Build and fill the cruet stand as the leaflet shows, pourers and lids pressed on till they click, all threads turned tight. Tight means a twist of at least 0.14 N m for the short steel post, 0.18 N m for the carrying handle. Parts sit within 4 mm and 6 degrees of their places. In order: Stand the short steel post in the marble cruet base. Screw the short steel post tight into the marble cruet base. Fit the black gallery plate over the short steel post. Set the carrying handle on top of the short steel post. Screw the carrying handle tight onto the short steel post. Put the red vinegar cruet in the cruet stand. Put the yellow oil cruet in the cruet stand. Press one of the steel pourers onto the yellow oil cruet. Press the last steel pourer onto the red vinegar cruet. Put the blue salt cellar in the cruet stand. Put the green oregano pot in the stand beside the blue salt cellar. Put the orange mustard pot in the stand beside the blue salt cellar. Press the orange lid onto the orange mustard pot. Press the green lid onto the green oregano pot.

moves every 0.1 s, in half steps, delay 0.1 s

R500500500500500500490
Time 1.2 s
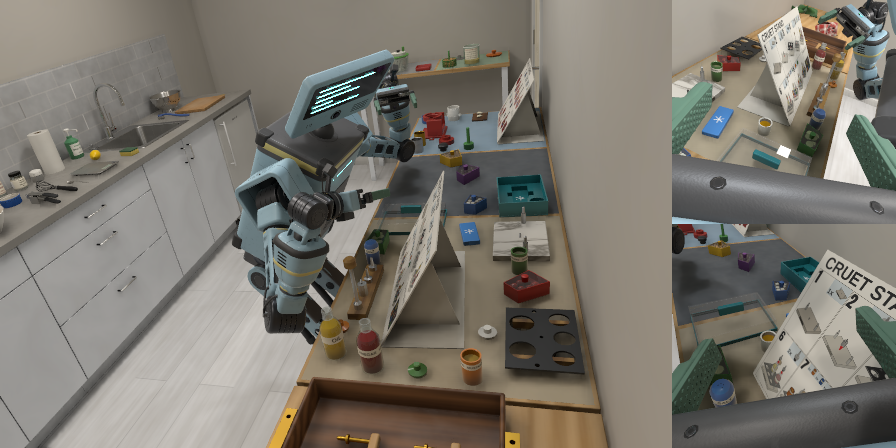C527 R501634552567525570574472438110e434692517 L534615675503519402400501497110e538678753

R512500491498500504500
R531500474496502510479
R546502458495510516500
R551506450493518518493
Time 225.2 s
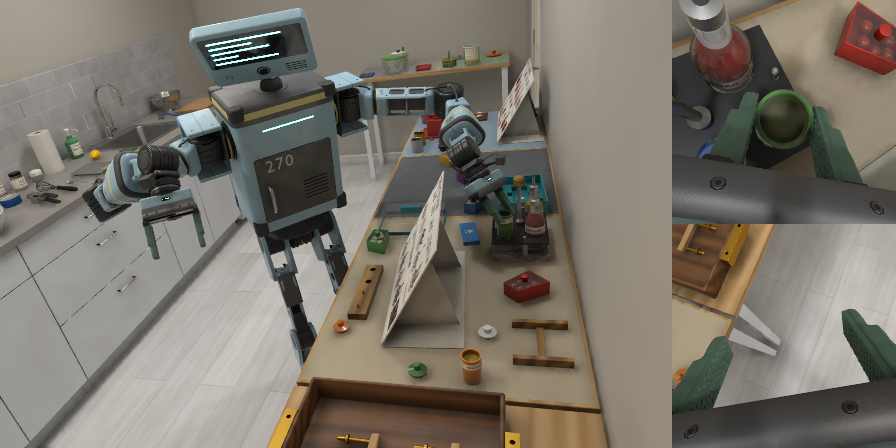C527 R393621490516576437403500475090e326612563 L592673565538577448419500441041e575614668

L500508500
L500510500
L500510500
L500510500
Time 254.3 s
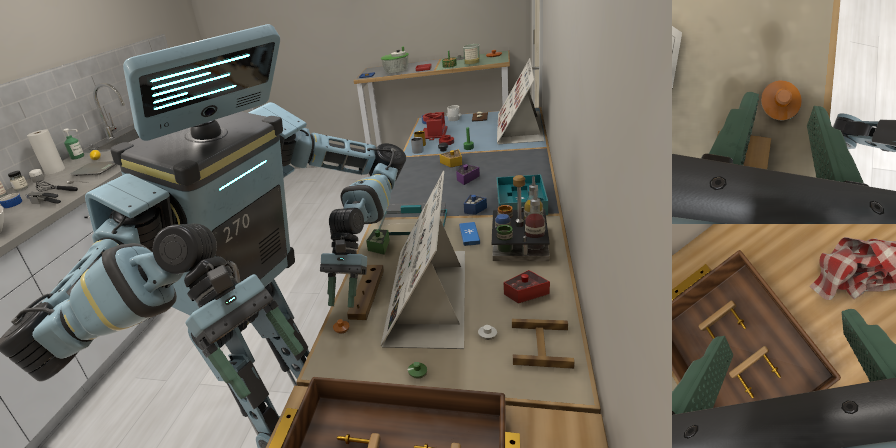C527 R457621387547576455431500428090e362612413 L472689513480577439405501532042e516639616

L502498498
hold
L500500500
hold
L496508496
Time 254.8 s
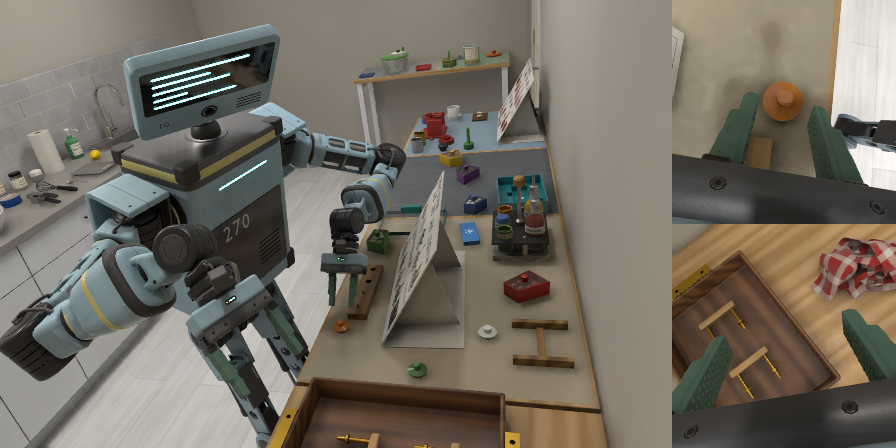C527 R457621387547576455431500428090e362612413 L473689513480577439405501532042e516639616

L493520488
L489532481e497516476
L489536475e495518472
L489532475500500502500e493520474
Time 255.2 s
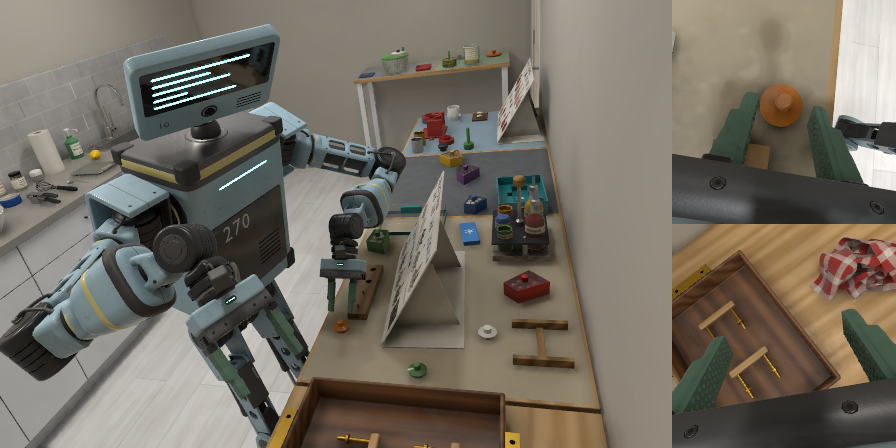C527 R457621387547576455431500428090e362612413 L471694510480577439405500532042e516643611

L493524482e493518482
L496514490
L498504496
hold
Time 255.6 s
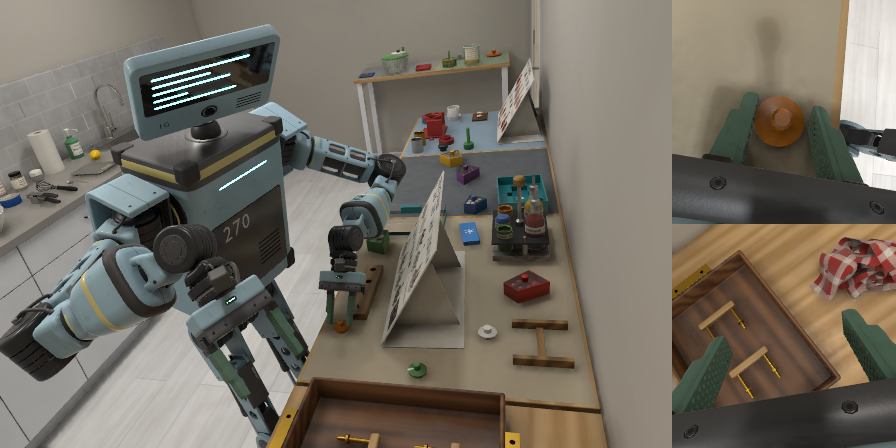C527 R457621387547576455431500428090e362612413 L470698507479576439405500532042e515645608

hold
L500500500500500500466
hold
hold
hold
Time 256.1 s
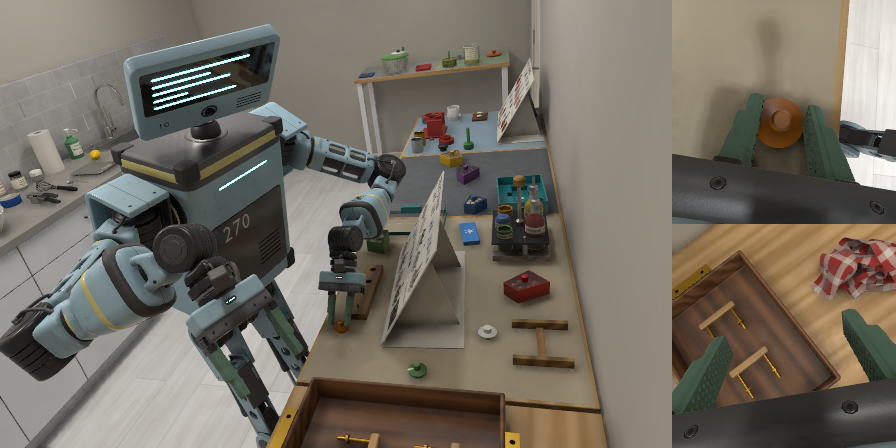C527 R457621387547576455431500428090e362612413 L470698507479576439405500532019e515645608

hold
hold
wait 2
L502474500
L506444502
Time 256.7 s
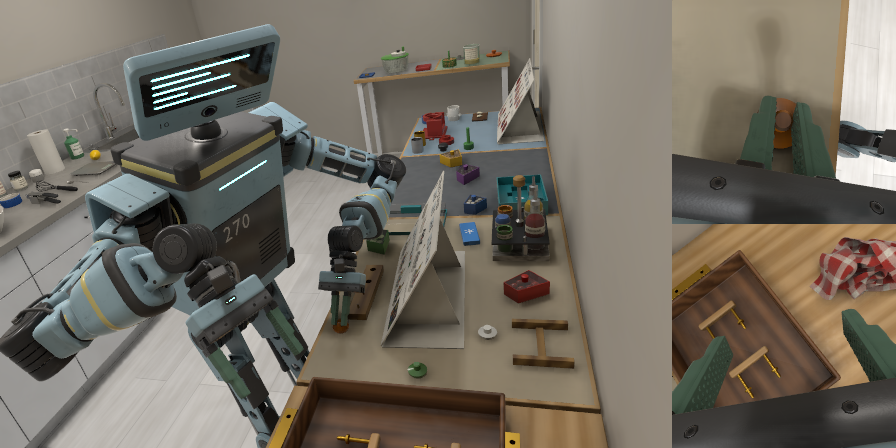C527 R457621387547576455431500428090e362612413 L470698507479577439405500532015e515645608

L518418507
L527406513e525436515
L539402520502498500500e523428527
L547404524502492500500e516432537
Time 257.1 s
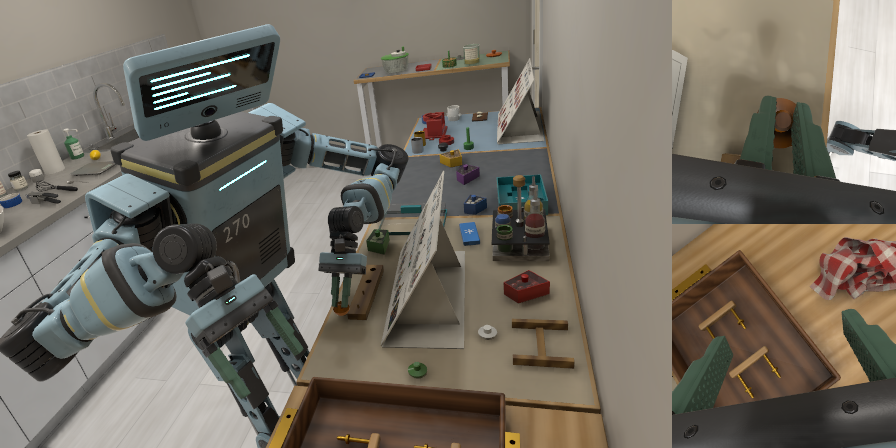C527 R457621387547576455431500428090e362612413 L474680509480576439405500531015e520632612

L555408529500486500500e510436547
L560416533500480500500e503442552
L566418535500476500500
L570422538500474498500
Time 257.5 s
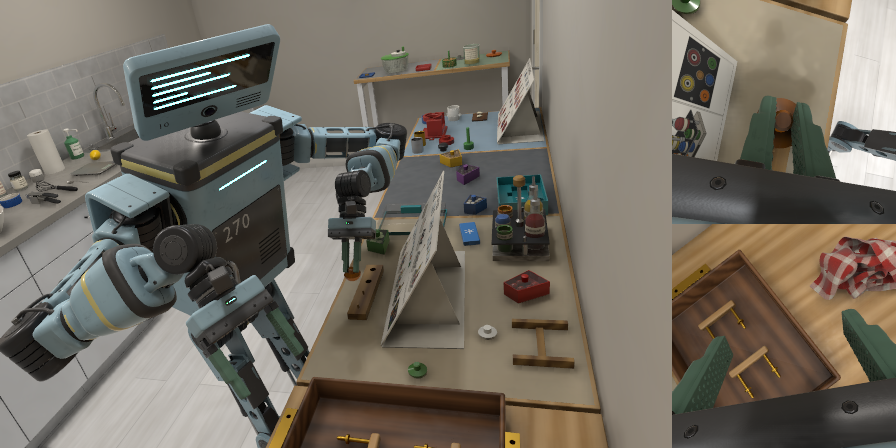C527 R457621387547576455431500428090e362612413 L486660515487577437402500520015e520620623

L574428540500474500500
L578430542500474500500
L580434544500472500500
L582438546500470498500
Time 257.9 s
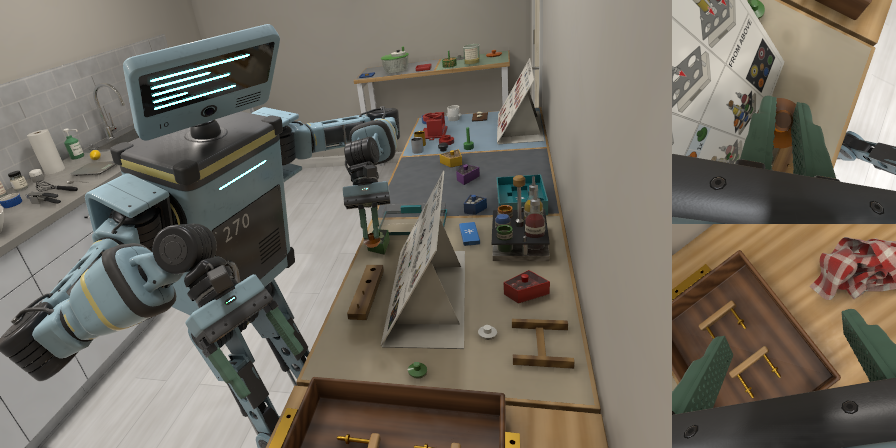C527 R457621387547576455431500428090e362612413 L502644524500576435400500500015e517611636

L586444550502470500500
L588450552502470500500e476472547
L587456554500468500500
L589460556500468498500
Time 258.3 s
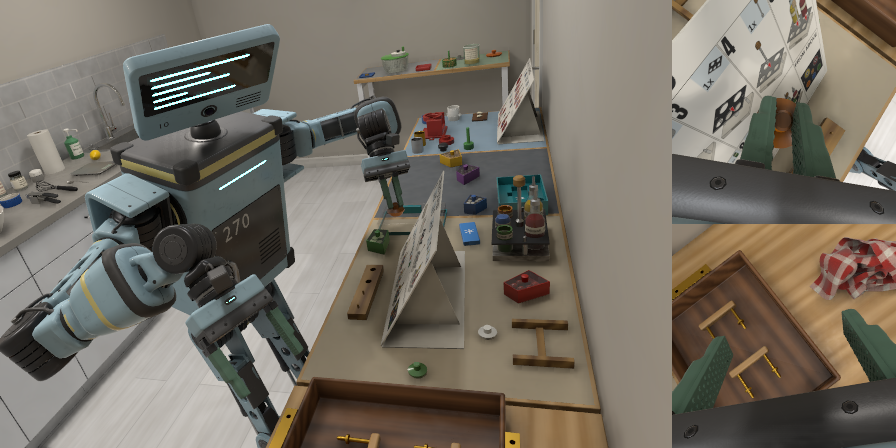C527 R457621387547576455431500428090e362612413 L520633535514577437403500478015e512606646

L593466559500468498500
L593472561500466500500
L593480563500466500500
L593484565502468498500
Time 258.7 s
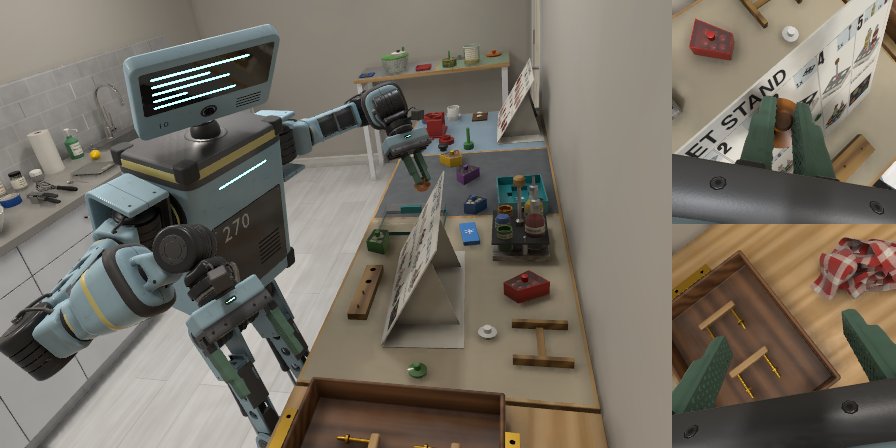C527 R457621387547576455431500428090e362612413 L540626548529576442411499455015e507605653

L595492567502468498500
L595502567500466500500
L591512567500468500500
L591518567500468498500
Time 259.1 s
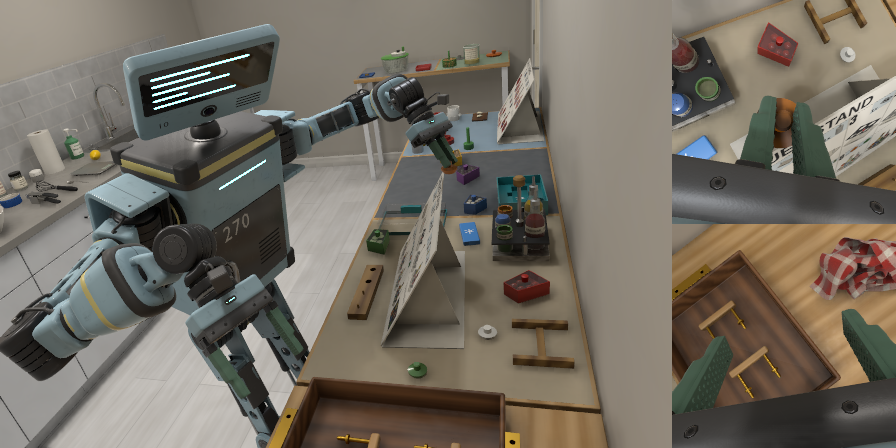C527 R457621387547576455431500428090e362612413 L560625563542577451424499435015e505605656

L589526566500468498500e494500508
L585536566500468500500e496500506
L581546564500470500500
L577556562502470498500
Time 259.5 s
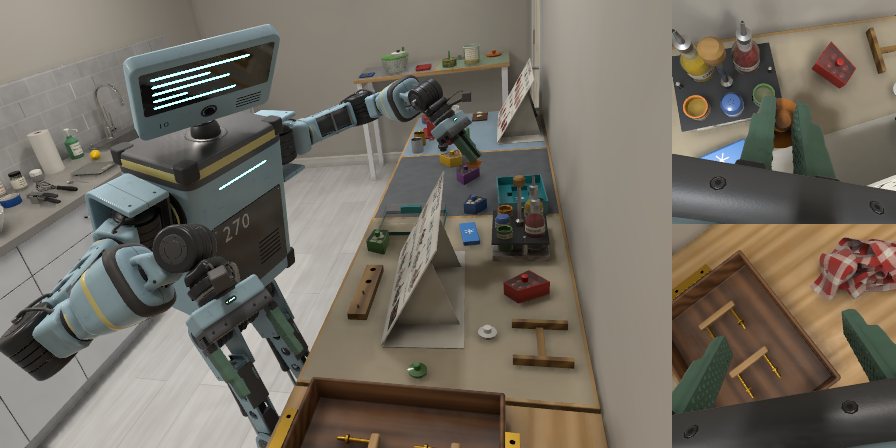C527 R457621387547576455431500428090e362612413 L579631577552577462442499419015e504606657

L569566557500472498500
L561574553500472500500
L554584547500474500500
L546592540500474498500
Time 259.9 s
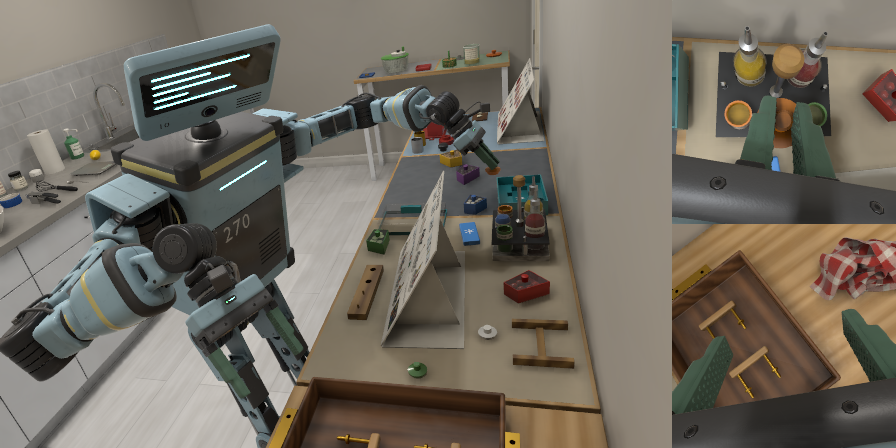C527 R457621387547576455431500428090e362612413 L594646589559577474460500408015e505610655

L534596532500476498500
L525596523500480500500
L513584515500486500500
L506566506
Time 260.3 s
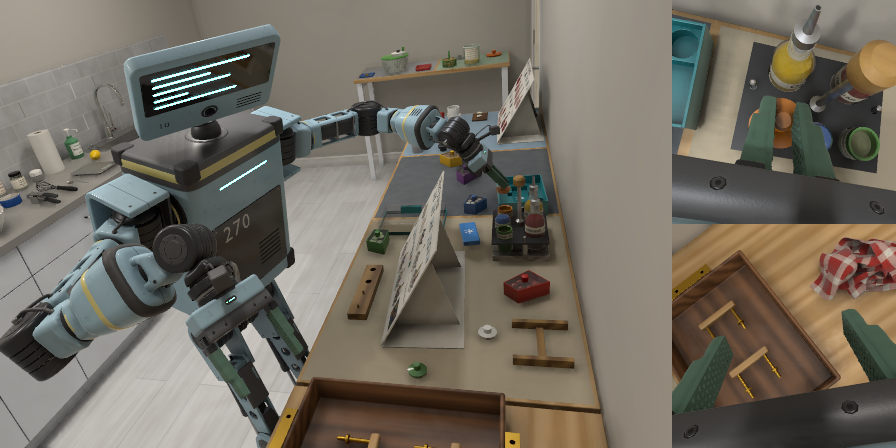C527 R457621387547576455431500428090e362612413 L601666596562577483475500403015e507615652

L502536502
hold
hold
hold
